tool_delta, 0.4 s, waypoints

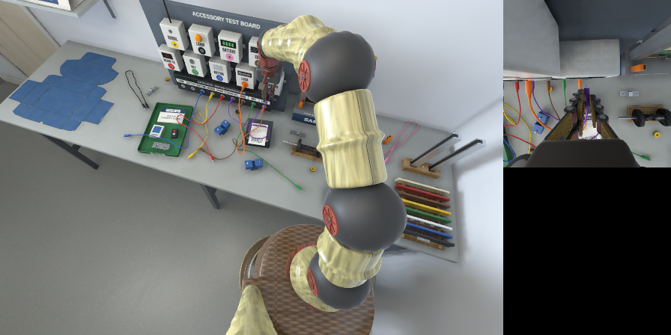R 75 717 687, 5 98 17, 95 0 -30, 10. Base. Camera 909, 0 90 43, 100 0 0

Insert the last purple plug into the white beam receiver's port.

R506499501500500500490 B500500500
